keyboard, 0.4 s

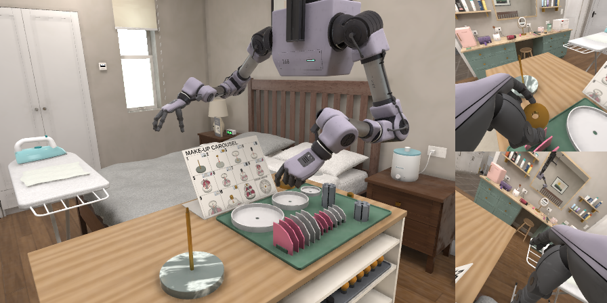R -262 258 1347, -14 98 -13, -82 -19 -54, 96, tips 15 -12 123, 26 105 124, 5 106 125, -16 106 122, -40 102 103. L 175 358 911, -18 86 47, 90 -5 44, 29, tips 16 -16 124, 23 -76 126, 5 -45 63, -12 -43 56, -28 -41 51. Base. Camera 603, -1 26 96, 100 4 0

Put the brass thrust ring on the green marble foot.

L> a79 r13 s67 q14 x15
